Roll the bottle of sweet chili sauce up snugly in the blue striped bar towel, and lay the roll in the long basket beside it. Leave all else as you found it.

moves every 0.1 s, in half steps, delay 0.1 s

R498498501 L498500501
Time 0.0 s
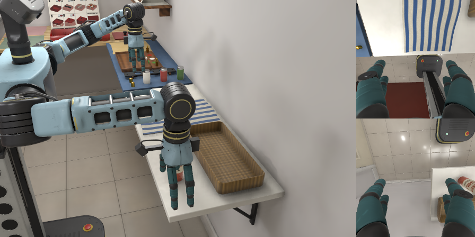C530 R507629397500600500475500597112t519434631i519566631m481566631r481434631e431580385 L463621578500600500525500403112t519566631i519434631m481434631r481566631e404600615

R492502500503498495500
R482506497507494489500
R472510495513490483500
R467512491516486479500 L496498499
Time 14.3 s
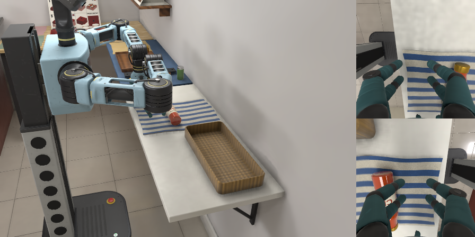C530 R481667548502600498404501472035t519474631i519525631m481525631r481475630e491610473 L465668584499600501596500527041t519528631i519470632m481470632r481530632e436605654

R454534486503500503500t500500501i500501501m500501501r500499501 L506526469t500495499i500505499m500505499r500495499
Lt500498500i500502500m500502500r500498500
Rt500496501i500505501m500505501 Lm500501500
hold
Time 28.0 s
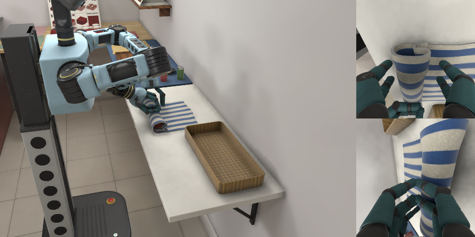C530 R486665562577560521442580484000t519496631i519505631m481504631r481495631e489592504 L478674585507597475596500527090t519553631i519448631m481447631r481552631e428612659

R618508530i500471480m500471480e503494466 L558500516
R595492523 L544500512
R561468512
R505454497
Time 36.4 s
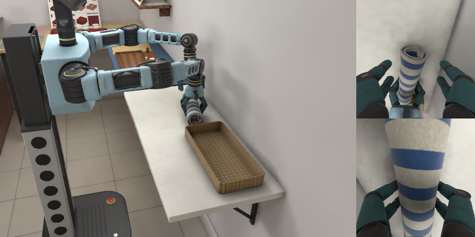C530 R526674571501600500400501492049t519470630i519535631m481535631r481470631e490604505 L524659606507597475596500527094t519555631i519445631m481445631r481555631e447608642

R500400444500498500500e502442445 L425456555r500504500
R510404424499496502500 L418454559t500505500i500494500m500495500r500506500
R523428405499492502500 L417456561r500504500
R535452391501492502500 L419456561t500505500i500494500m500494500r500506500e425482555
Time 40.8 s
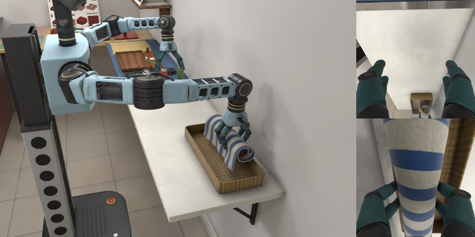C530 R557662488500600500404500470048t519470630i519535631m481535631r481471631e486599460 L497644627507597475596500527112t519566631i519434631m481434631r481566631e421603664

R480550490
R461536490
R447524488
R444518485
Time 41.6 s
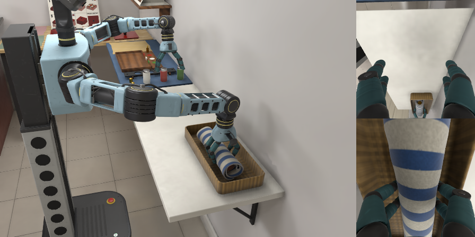C530 R548675484501600500404501470049t519470630i519535631m481535631r481470631e480603450 L497644627507597475596500527112t519566631i519434631m481434631r481566631e421603664

Rt500485501i500510501m500510501r500485501
Rt500484500i500513500m500512500r500483500
Rt499486499i500513499m500512499r500485499
R498500499t500495499i500507499m500506499r500493499
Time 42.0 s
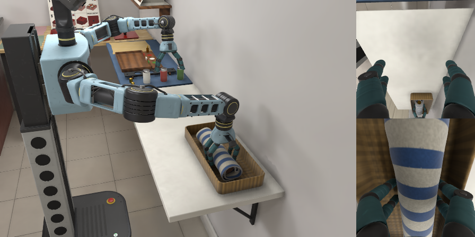C530 R547676484500600500404500470077t519453631i519546631m481546631r481454631e481603450 L497644627507597475596500527112t519566631i519434631m481434631r481566631e421603664

Ri500502500m500502500r500498500
Rt500502500i500499500r500501500
Rm500499500
hold
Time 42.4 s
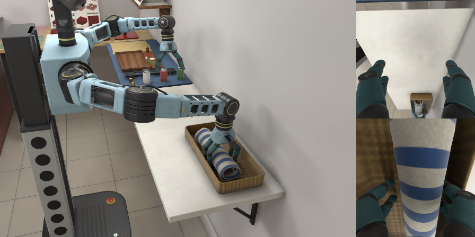C530 R547676484500600500404500470079t519453631i519548631m481548631r481452631e480603450 L497644627507597475596500527112t519566631i519434631m481434631r481566631e421603664

R498478499
R498452499m500499500
R494414500m500499500
R488386499t500498500i500501500m500501500r500499500
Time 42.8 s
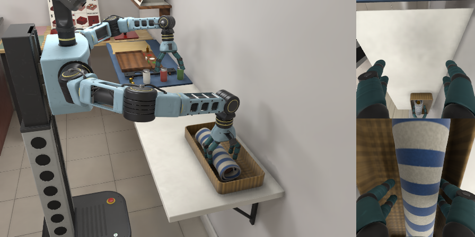C530 R547672484500600500404500470078t519453631i519548631m481548631r481453631e480603449 L497644627507597475596500527112t519566631i519434631m481434631r481566631e421603664

R471372492t500488500i500511500m500512500r500488500
R450370487t500493501i500504501m500505501r500495501e466460466
R437386481t500490500i500510500m500511500r500489500e461466461
R435406480t500490500i500512500m500512500r500488500
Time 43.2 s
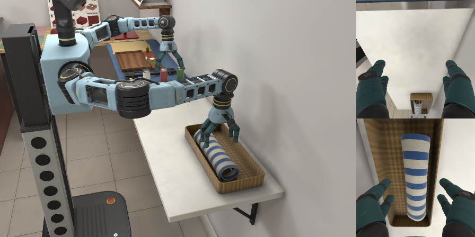C530 R543652483501600500404501470093t519445631i519554631m481554632r481446631e476597445 L497644627507597475596500527112t519566631i519434631m481434631r481566631e421603664

R450436487t500490500
hold
R486486496
hold
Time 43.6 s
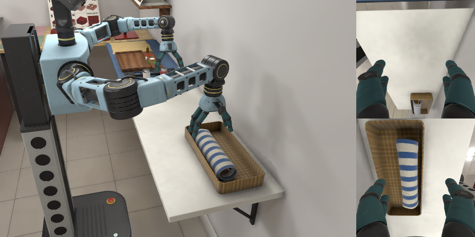C530 R536642481501600500404501470112t519433631i519566631m481566631r481434631e471594440 L497644627507597475596500527112t519566631i519434631m481434631r481566631e421603663

hold
hold
hold
hold
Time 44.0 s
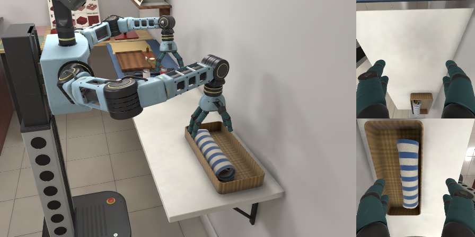C530 R535642481500600500404500470112t519433631i519566631m481566631r481434631e471594440 L497644627507597475596500527112t519566631i519434631m481434631r481566631e421603664

hold
hold
hold
hold
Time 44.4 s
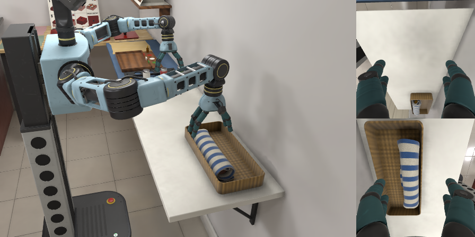C530 R535642481500600500404500470112t519433631i519566631m481566631r481434631e471594440 L497644627507597475596500527112t519566631i519434631m481434631r481566631e421603664

hold
hold
hold
hold
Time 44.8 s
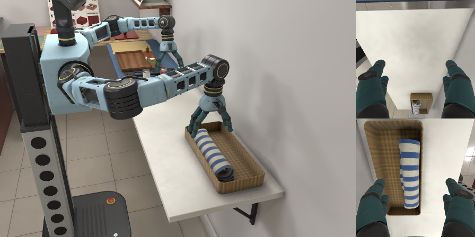C530 R535642481500600500404500470112t519433631i519566631m481566631r481434631e471594440 L497644627507597475596500527112t519566631i519434631m481434631r481566631e421603664

hold
hold
hold
hold
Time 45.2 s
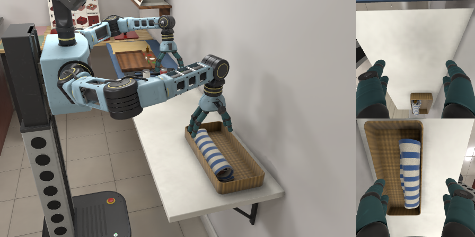C530 R535642481500600500404500470112t519433631i519566631m481566631r481434631e471594440 L497644627507597475596500527112t519566631i519434631m481434631r481566631e421603664

hold
hold
hold
hold
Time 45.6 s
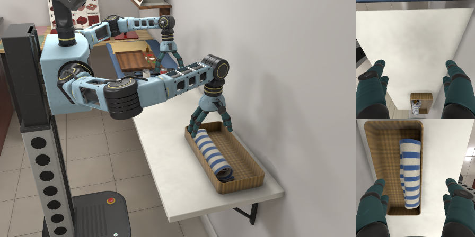C530 R535642481500600500404500470112t519433631i519566631m481566631r481434631e471594440 L497644627507597475596500527112t519566631i519434631m481434631r481566631e421603664

hold
hold
hold
hold
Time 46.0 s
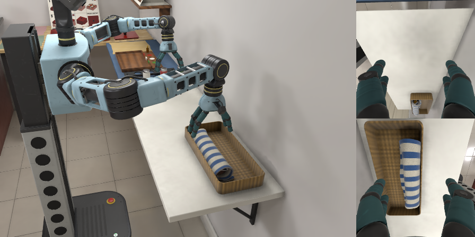C530 R535642481500600500404500470112t519433631i519566631m481566631r481434631e471594440 L497644627507597475596500527112t519566631i519434631m481434631r481566631e421603664

hold
hold
hold
hold
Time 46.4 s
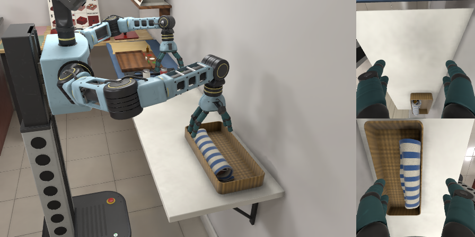C530 R535642481500600500404500470112t519433631i519566631m481566631r481434631e471594440 L497644627507597475596500527112t519566631i519434631m481434631r481566631e421603664

done
